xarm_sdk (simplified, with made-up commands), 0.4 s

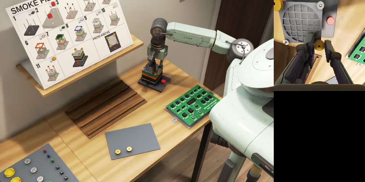R 719 -74 124, 0 0 -100, -92 -39 0, 20. Base. Camera -129 732 1164, 54 -44 -71, -62 -78 1
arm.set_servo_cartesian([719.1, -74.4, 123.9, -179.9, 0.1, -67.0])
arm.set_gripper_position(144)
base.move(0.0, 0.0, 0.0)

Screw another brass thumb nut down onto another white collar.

arm.set_servo_cartesian([719.7, -74.0, 123.8, -180.0, 0.1, -115.7])
arm.set_gripper_position(102)
